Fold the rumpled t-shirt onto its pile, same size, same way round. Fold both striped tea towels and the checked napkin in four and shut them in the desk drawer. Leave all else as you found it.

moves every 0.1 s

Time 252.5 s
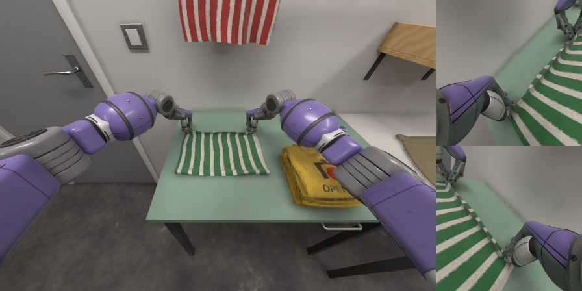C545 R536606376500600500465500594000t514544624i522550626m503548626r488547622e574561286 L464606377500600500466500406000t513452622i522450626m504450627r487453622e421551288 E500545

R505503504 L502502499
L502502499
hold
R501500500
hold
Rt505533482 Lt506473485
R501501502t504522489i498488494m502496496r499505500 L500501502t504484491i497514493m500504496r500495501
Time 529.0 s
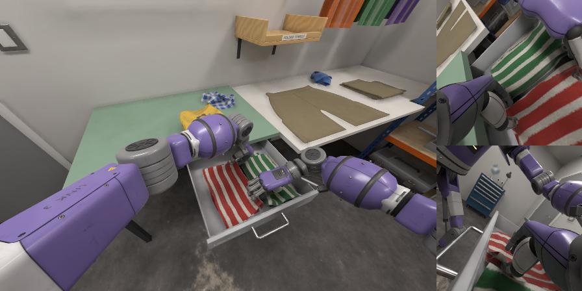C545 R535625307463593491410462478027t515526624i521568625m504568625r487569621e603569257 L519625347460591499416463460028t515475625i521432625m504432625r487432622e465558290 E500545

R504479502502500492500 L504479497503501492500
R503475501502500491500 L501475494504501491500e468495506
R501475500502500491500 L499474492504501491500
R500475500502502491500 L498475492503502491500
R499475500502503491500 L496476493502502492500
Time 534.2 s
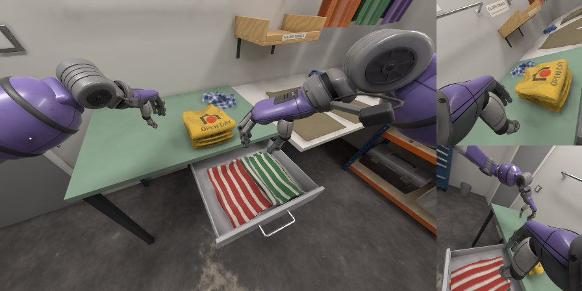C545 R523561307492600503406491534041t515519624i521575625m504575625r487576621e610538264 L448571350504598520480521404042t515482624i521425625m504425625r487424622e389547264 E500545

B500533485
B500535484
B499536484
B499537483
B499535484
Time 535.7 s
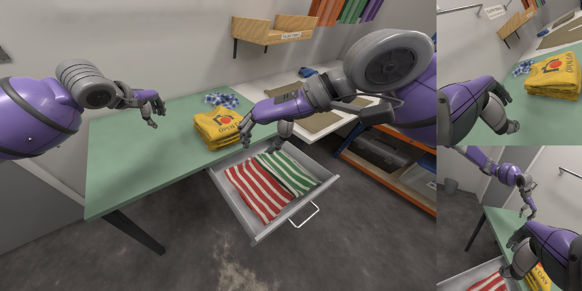C545 R523561307492600503406491534041t515519624i521575625m504575625r487576621e610538265 L448571350504598521480521404042t515482624i521425625m504425625r487424622e389547263 E500545

B528522474
B534527469
R499500500 B539530464
B543533459
B546534457
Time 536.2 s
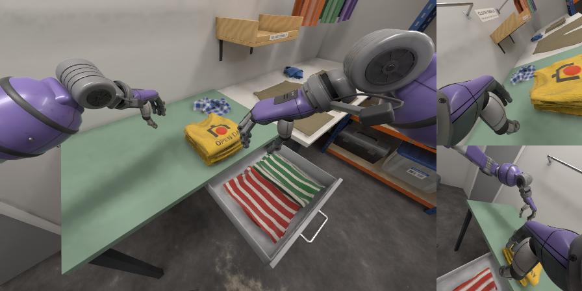C545 R523561307492600503406491534041t515519624i521575625m504575625r487576621e610538264 L448571350504598520480521404042t515482624i521425625m504425625r487424622e389547265 E500545

B546534458
B545534458
B542532461
B540530463
B534526468
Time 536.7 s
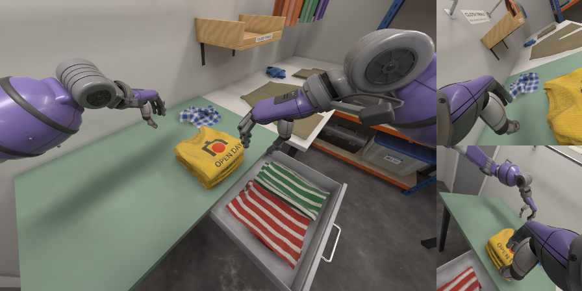C545 R523561307492600503406492534041t515519624i521575625m504575625r487576621e612538263 L448571350504598520480520404042t515482624i521425625m504425625r487424622e390547261 E500545

B528522473
B522517479
B514511487
B507505494
hold
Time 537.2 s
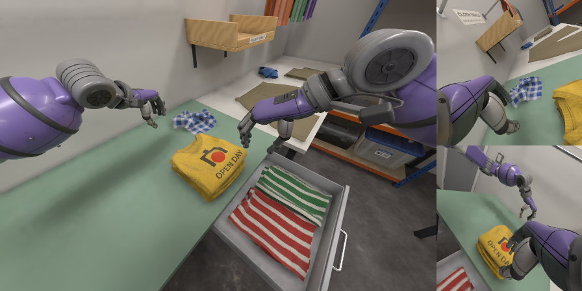C545 R523561307492600503406492534041t515519624i521575625m504575625r487576621e611538264 L448571350504598520480520404042t515482624i521425625m504425625r487424622e389547264 E500545

hold
hold
hold
hold
hold
hold
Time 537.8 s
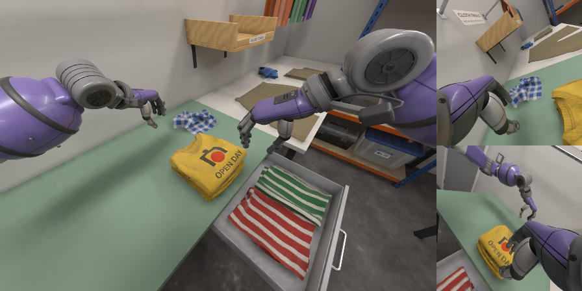C545 R523561307492600503406492534041t515519624i521575625m504575625r487576621e610538264 L448571350504598520480521404042t515482624i521425625m504425625r487424622e389547264 E500545

L500502506
L499505514499501500500
L498510522
L498513527498502501500
L499515528498502501500
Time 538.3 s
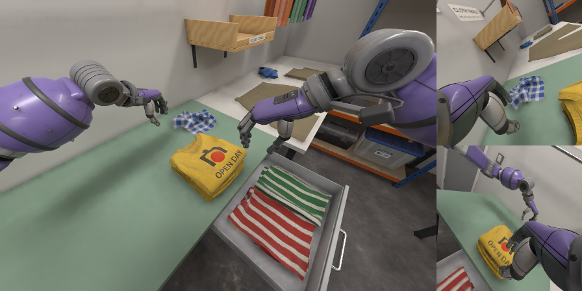C545 R523561307492600503406492534041t515519624i521575625m504575625r487576621e610538264 L447574356504598519479519404042t515482624i521425625m504425625r487424622e393548269 E500545

L499515529498502500500
L498517528499502500500
L498518527499502501500
L499519526499502501500
L499520525498502501500
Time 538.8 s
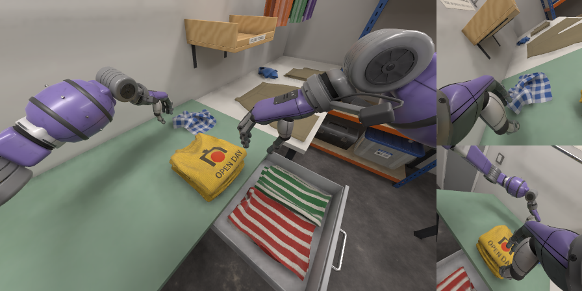C545 R523561307492600503406492534041t515519624i521575625m504575625r487576621e610538264 L446584372504599514474515405042t515482624i521425625m504425625r487424622e403551277 E500545

L499522525498502501500
L500522523498502501500
L500523522498502501500
L500524521497501501500
L500521516498501501500
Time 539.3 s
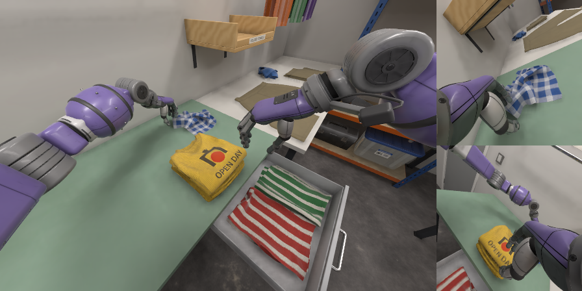C545 R523561307492600503406492534041t515519624i521575625m504575625r487576621e610538264 L446596384503600509470509405042t515482624i521425625m504425625r487424622e417552286 E500545

L500515511499501501500
L499508505
hold
hold
hold
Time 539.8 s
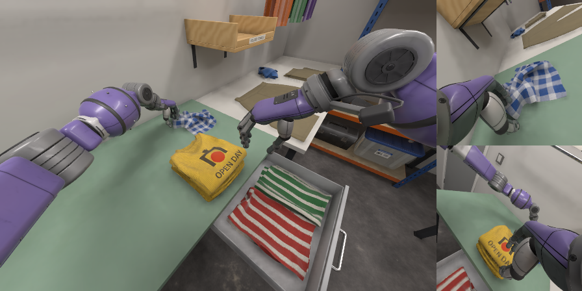C545 R523561307492600503406492534041t515519624i521575625m504575625r487576621e610538264 L446600387502600508469508405042t515482624i521425625m504425625r487424622e422552288 E500545

L500502501
L500505501
L500508500499500500500
L500510500
L500510500
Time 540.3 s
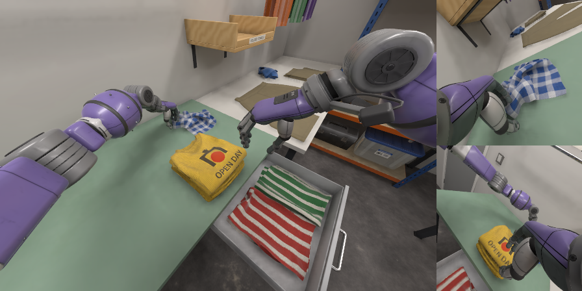C545 R523561307492600503406492534041t515519624i521575625m504575625r487576621e610538264 L446603387502600507469507405042t515482624i521425625m504425625r487424622e424553289 E500545

L500511501
L500511501
L500510500
L500508500
L500506500
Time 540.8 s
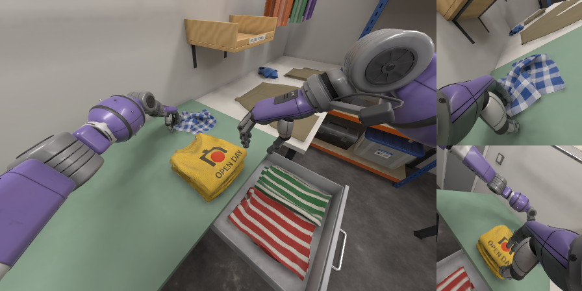C545 R523561307492600503406492534041t515519624i521575625m504575625r487576621e610538264 L446608387502600507469507405042t515482624i521425625m504425625r487424622e426555289 E500545

L500503500
hold
hold
L500503501t500495500i500504500m500505500r500505500
L500503502
L501503503i500504500m500505500r500505500
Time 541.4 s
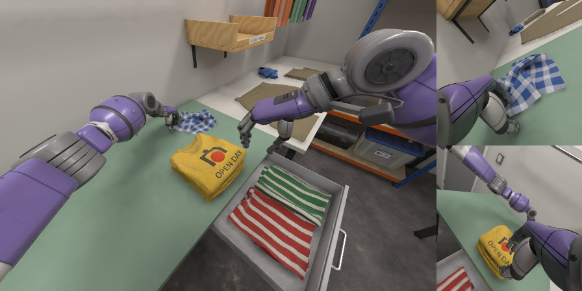C545 R523561307492600503406491534041t515519624i521575625m504575625r487576621e610538264 L446608388502600507469507405038t515481624i521428625m504428625r487428622e427555289 E500545

L501503504t500495500i500504500m500505500r500505500
L501503504t500495500i500504500m500505500r500505500
L501503503i500504500m500505500r500505500
L501503503t500495500i500504500m500505500r500505500
L501503503t500494500i500504500m500505500r500505500
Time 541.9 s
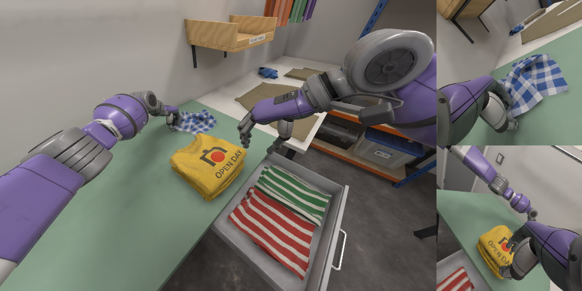C545 R523561307492600503406492534041t515519624i521575625m504575625r487576621e610538264 L447608390502600507469507405028t515478625i521434625m504435625r487435622e431553291 E500545

L501503503t500494500i500504500m500505500r500505500
L501503503t500493499i500504500m500505500r500505500
L501503503t500493499i500504500m500505500r500505500
L501503503t500493499i500504500m500505500r500505500
L501503503t500495500i500504500m500505500r500505500
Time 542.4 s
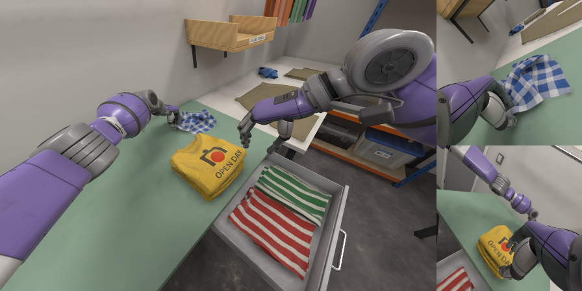C545 R523561307492600503406492534041t515519624i521575625m504575625r487576621e610538264 L447609391502600507469507405015t515471624i521440625m504443625r487443622e434552292 E500545

L501502503t500495500i500504500m500505500r500505500
L500502503t500495500i500504500m500505500r500505500
L500503502t500494500i500504500m500505500r500506500
Lt500494500i500505500m500505500r500506500
Lt500494500i500504500m500505500
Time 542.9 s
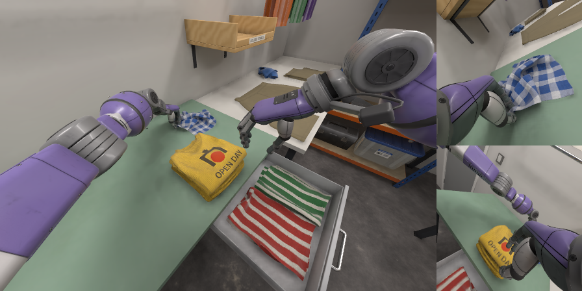C545 R523561307492600503406491534041t515519624i521575625m504575625r487576621e610538264 L447608392502600507470507405003t515466625i521446625m504450626r487451622e438549294 E500545

Lt500493500i500505500
Lt500492499i500505499
L500503500t500490499i500506498
Lt500489499
Lt502482494i499508497m500505497
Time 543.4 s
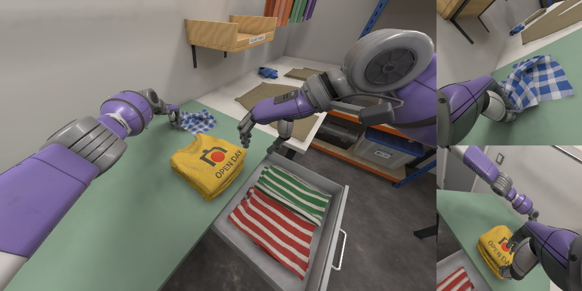C545 R523561307492600503406491534041t515519624i521575625m504575625r487576621e610538264 L448608392502600507469507405000t515464626i521450625m504452626r487453622e438549294 E500545

Lt503469487i498515494m501509495
Lt505457478i497523488m501512492
Li496522489m501512493
L500502500t505459479i493519490
L500498500i495521489
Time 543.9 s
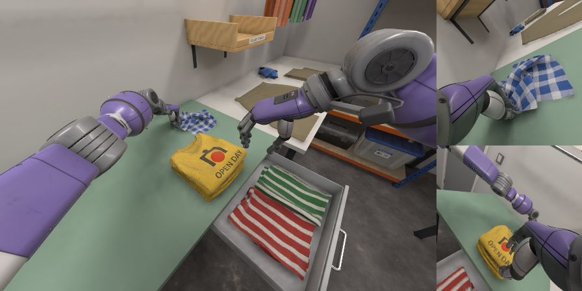C545 R523561307492600503406491534041t515519624i521575625m504575625r487576621e610538264 L448608392502600507469507405000t514460626i522450625m505451626r487453622e438549294 E500545

L499493499i496522489
L498487497
L498482495
L499479495
L499479496e482493497
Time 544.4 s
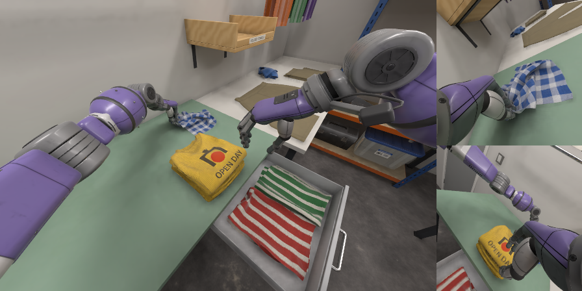C545 R523561307492600503406491534041t515519624i521575625m504575625r487576621e610538264 L447601390502600507470507405000t514460626i522450625m504451626r487453622e429551291 E500545

L499479496
L499481495
L499484496
L499487498
hold
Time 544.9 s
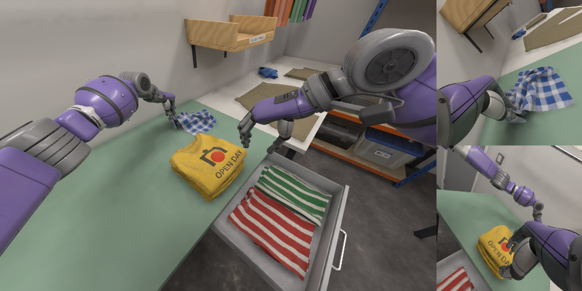C545 R523561307492600503406491534041t515519624i521575625m504575625r487576621e610538264 L446592388502600507470507405000t514460626i522450625m504451626r487453622e422547290 E500545

L500498500
hold
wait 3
L500499500
L499494499
L498486497501499500500
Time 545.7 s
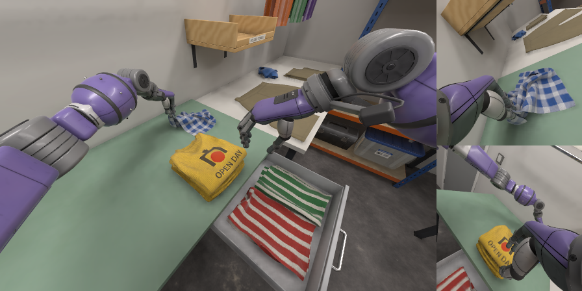C545 R523561307492600503406491534041t515519624i521575625m504575625r487576621e610538264 L446590388502600507470507405000t514460626i522450625m504451626r487453622e422547290 E500545

L497477495502499499500
L496471494503499499500
L495468493503499499500
L496467492503499499500
L496467492503499499500
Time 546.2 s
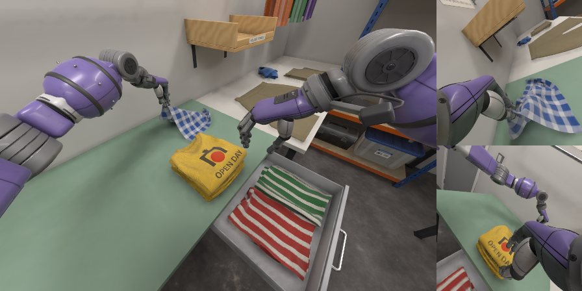C545 R523561307492600503406491534041t515519624i521575625m504575625r487576621e610538264 L444574385503599513472513405000t514460626i522450625m504451626r487453622e414543286 E500545

L495468491503499499500
L494469491503499499500e485489492
L494469491504499499500e485488492
L495469490504499498500
L494470489505498498500
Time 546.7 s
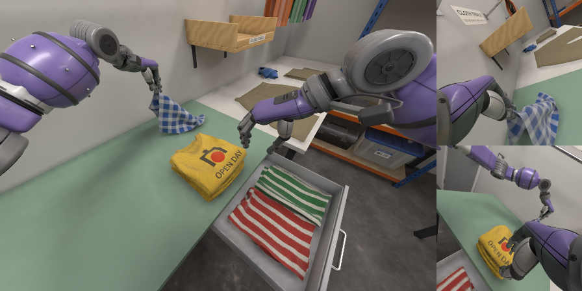C545 R523561307492600503406491534041t515519624i521575625m504575625r487576621e610538264 L442559380505598519474520405000t514460626i522450625m504451626r487453622e406539282 E500545

L493470488506498498500
L493470487506498499500
L493470486505498499500
L493471486505498498500
L492471486506498498500
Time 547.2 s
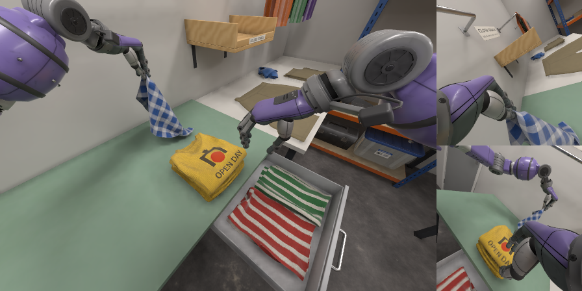C545 R523561307492600503406491534041t515519624i521575625m504575625r487576621e610538264 L438542373507595530479531407000t514460626i522450625m504451626r487453622e398536277 E500545

L492471486506498499500
L493470486506498499500
L493470487506498498500e488490488
L493471487505498499500
L493471486505498499500
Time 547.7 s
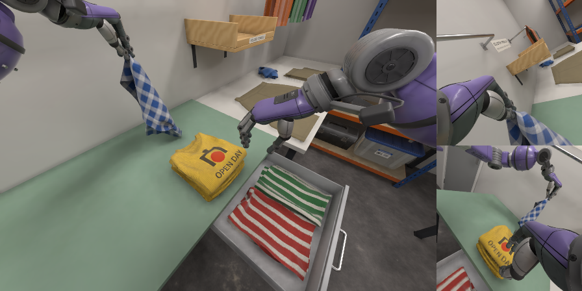C545 R523561307492600503406491534041t515519624i521575625m504575625r487576621e610538264 L434525366507591541483541411000t514460626i522451625m504452626r487453622e392531271 E500545

L494471486506498499500
L492471486506498499500
L493471486506498499500
L493472486506498499500
L495477489504498499500
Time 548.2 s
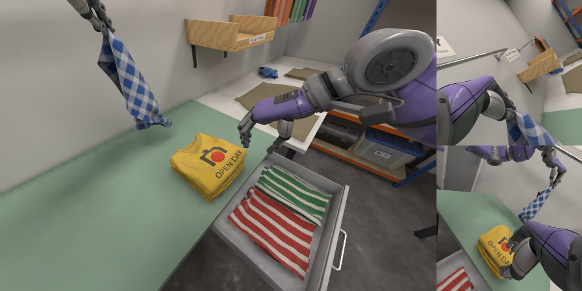C545 R523561307492600503406491534041t515519624i521575625m504575625r487576621e610538264 L430510359507586551487551415000t514460626i522451625m504452626r487453622e388528266 E500545

L496483492503498499500
L498492496
hold
L500500500
hold
